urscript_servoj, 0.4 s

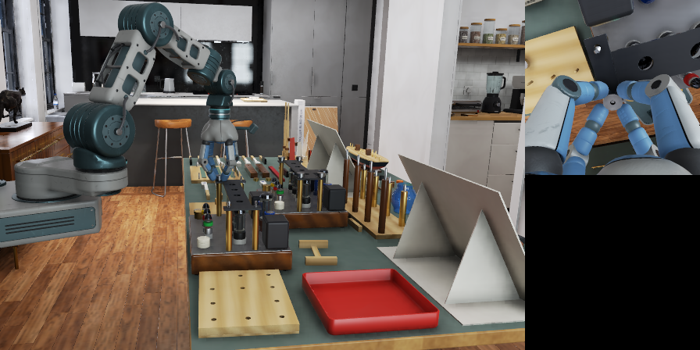R joints 57 -80 24 100 0 57 -165, 518 10 181, 0 0 -100, -99 -12 0, 23, tips 0 -20 158, 21 0 158, 0 22 158, -21 0 158. Torso joints 591. Base. Camera -113 -1197 470, 53 82 -21, 84 -54 2
servoj([1.0022, -1.3878, 0.4126, 1.7374, -0.0039, 0.9909, -2.8749])
rq_move(218)
set_thumb([0.000, -0.020, 0.158])
set_index([0.021, 0.000, 0.158])
set_middle([0.000, 0.022, 0.158])
set_ring([-0.021, 0.000, 0.158])
set_torso([0.591])
set_base([0.000, 0.000, 0.0000])

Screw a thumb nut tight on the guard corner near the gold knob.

servoj([1.0022, -1.3881, 0.4132, 1.7384, -0.0037, 0.9901, -2.8748])
rq_move(251)
set_thumb([0.000, 0.002, 0.145])
set_index([-0.010, 0.000, 0.139])
set_middle([0.000, -0.010, 0.139])
set_ring([0.010, 0.000, 0.139])
set_base([0.000, 0.000, -0.0002])
